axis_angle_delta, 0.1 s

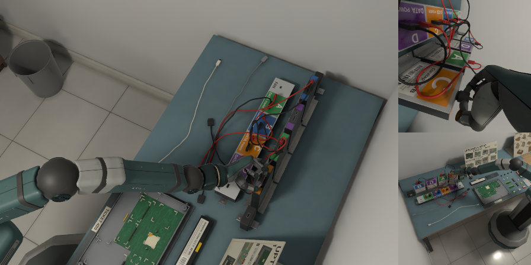R 581 -640 163, 3 -87 -50, 99 -4 13, 8, tips 14 32 106, 17 63 109, 6 45 63. Base. Camera 120 -762 1431, 37 26 -89, 45 -89 -7

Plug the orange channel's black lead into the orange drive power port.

position: 0.1 0.1 -1.4; rotation: 0.19 0.98 0.01 0.5; gripper: 0.0; thumb: 0.7 2.5 -1.6; index: 0.6 -2.7 -1.9; middle: 0.0 0.0 0.0
base: 0.0 0.0 0.0
